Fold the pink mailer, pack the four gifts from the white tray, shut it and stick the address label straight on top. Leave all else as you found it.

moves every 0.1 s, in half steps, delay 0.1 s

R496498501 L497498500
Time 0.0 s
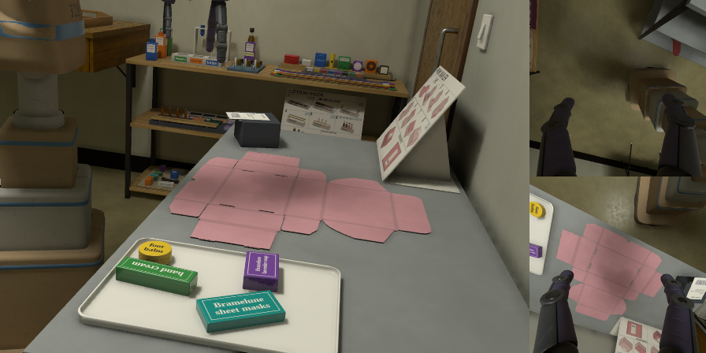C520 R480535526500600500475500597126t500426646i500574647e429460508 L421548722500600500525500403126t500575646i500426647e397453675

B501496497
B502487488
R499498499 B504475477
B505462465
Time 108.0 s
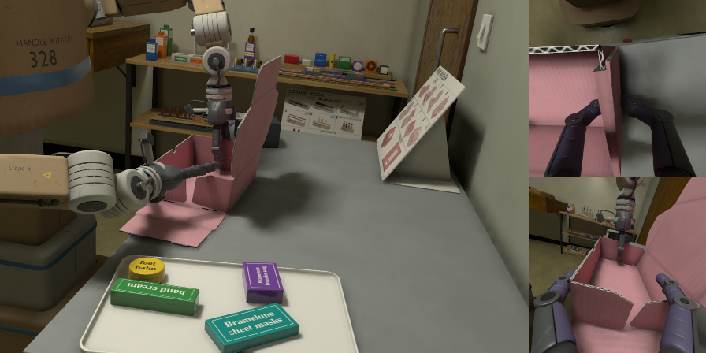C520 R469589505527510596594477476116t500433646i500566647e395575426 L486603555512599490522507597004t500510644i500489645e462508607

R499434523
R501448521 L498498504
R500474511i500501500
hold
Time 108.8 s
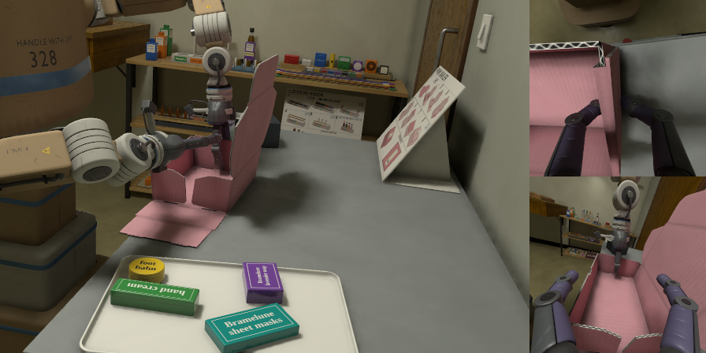C520 R470578510527511596595479476115t500434646i500565647e399574428 L486603556512599490522507597004t500510644i500490645e462508608

R516494532495500513500t500509500i500488500
R516494532495498513500t500505500i500488500
R516492532497498511500t500504500i500495500
R516492532497500511500t500505500i500495500
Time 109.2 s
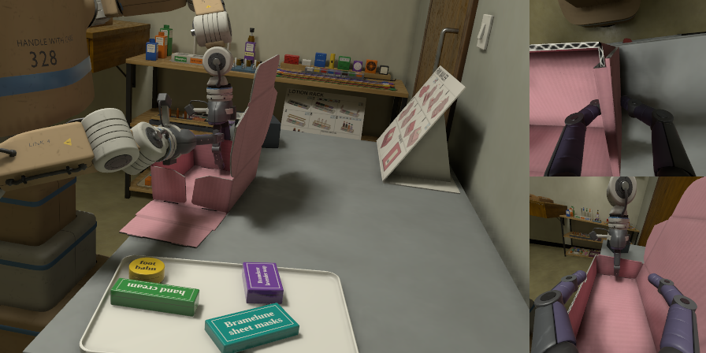C520 R474577516525516596596487477087t500446646i500550647e406573432 L486603556512599490522507597004t500510644i500489645e462508608

R516492532494500511500t500507500i500497500
R514494530494500511500t500504501i500485500
R514494533495500513500t500501500i500498500
R514494530497500511500t500501499
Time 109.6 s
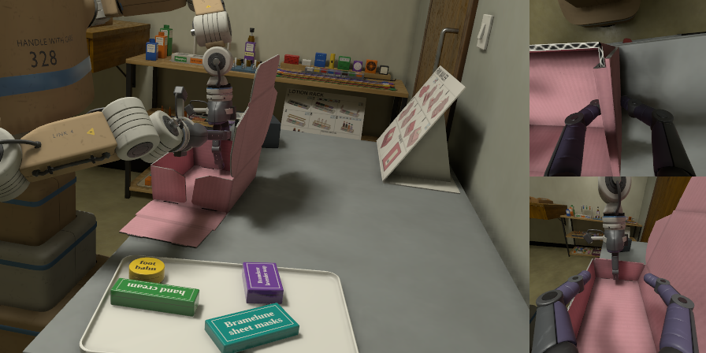C520 R478577522523521595597494478073t500452647i500542647e413571437 L486603556512599490522507597004t500510644i500489645e462508608

R516494537495498510500t500501499
R518510570
R524526606498500504500
R526536626
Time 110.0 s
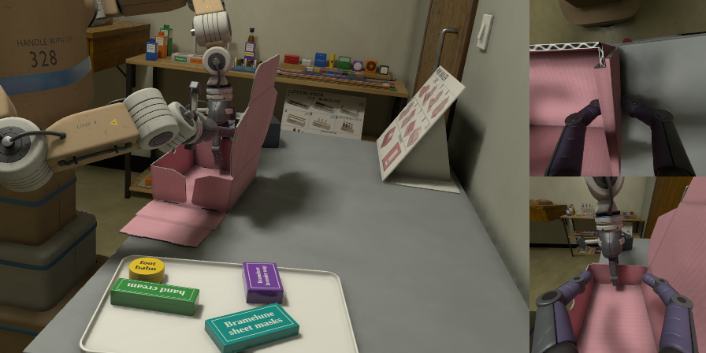C520 R482578533520524595598500479076t500453646i500545646e420570447 L486603556512599490522507597004t500510644i500489645e462508608

R522534621
R514522580
R503506530
hold
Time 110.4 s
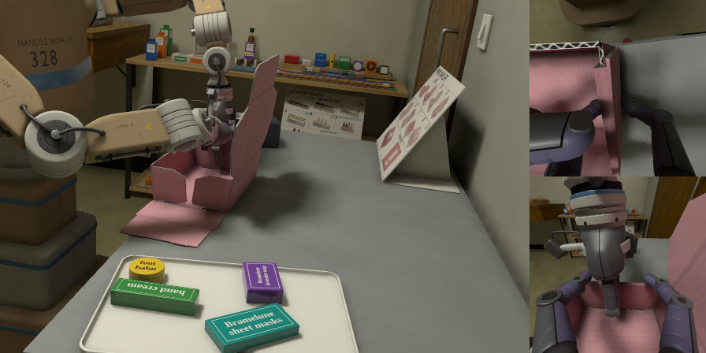C520 R486584553520525595598501479076t500453646i500546646e425570459 L487603556512599490522507597004t500510644i500489645e462508608

hold
hold
hold
R499496499
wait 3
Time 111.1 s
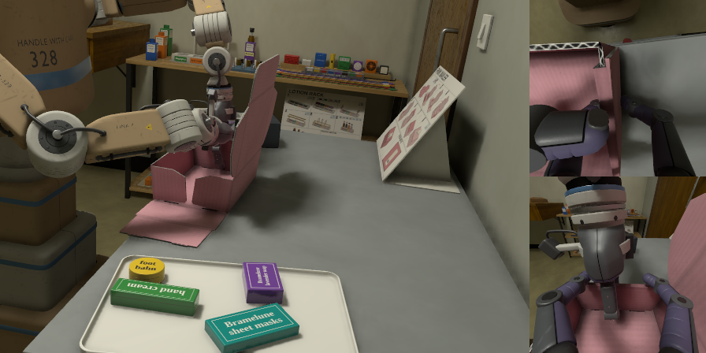C520 R486584553520525595598500479076t500453646i500546646e424570459 L486603556512599490522507597004t500510644i500489645e462508608

R499508501501502499500
R500520503501504499500
R498524504
R499520501
R497514500 Lt500486494i500519491
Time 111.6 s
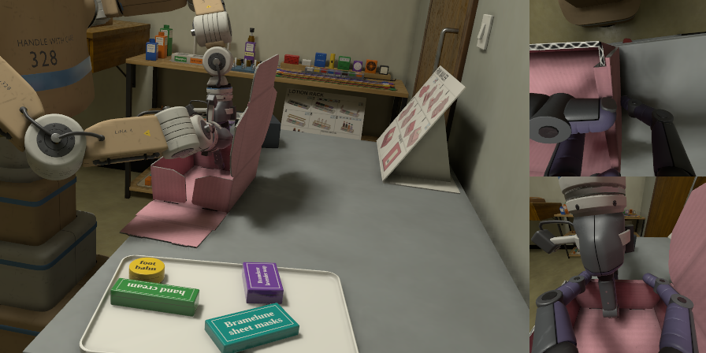C520 R487587554522523595597500477076t500453646i500546646e423572460 L486604556512599490522507597004t500510644i500490645e462508608

R496510498497500500500t500501500 Lt500483492i500523488
Lt500480490i500527485
Lt500478487i500531480
Ri500501500 Lt500482490i500526485
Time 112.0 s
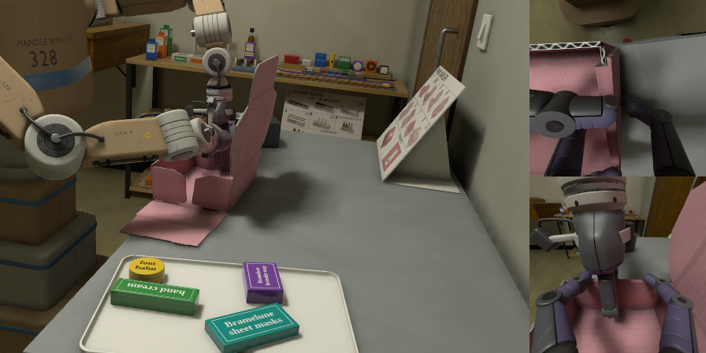C520 R487588554522523595597500477076t500453646i500546646e423572460 L486604556512599490522507597003t500509644i500490645e462508608

L497496503t500494497i500509496
Rt500501501 L497498506t500501500i500499500
R497512497 Lt500504500i500497500
Lt500506500i500496500
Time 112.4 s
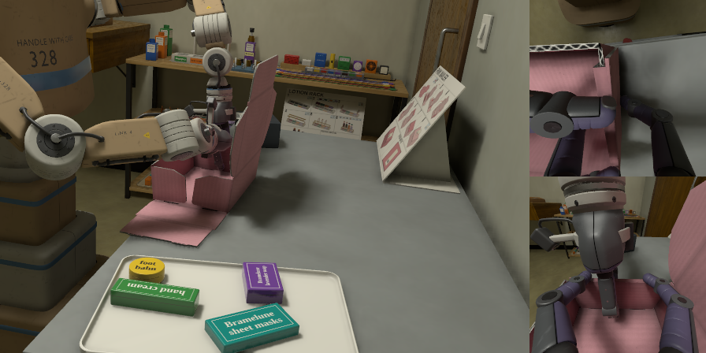C520 R487588553522523595597500477076t500453646i500546646e423572460 L486604556512599490522507597008t500511645i500487646e462508608

R497514500i500501501 Lt500517501i500485500
R497516500t500502500 Li500482500
Lt500511501i500488501
Li500496501
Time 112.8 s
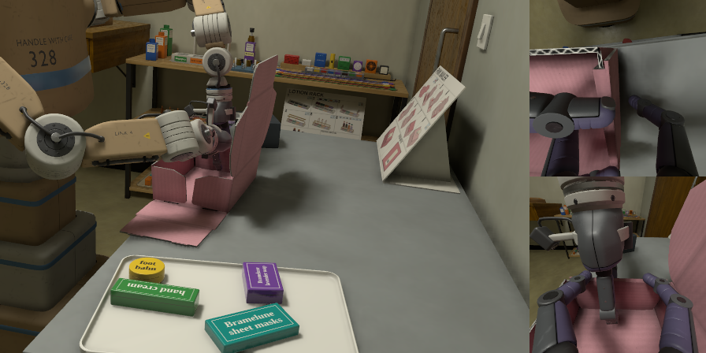C520 R487588554522523595597500477076t500453646i500546647e423572461 L486604556512599490522507597039t500527646i500472646e462508608

R496506498i500501500
R496496498
R496482498
R497470500
